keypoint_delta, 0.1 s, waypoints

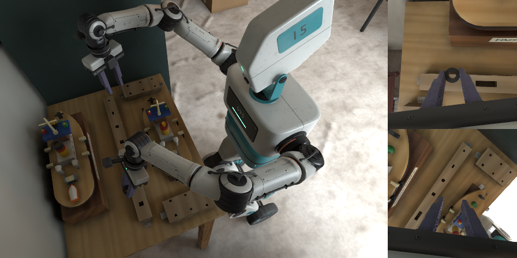R -296 742 668, 0 100 0, 64 0 77, 42. L -235 909 328, -29 94 -19, -53 0 85, 32. Base. Camera 1011, 0 84 54, 100 0 0

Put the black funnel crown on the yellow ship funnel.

R503499499497500502497500502 L528471568519501472485502527 B500500500
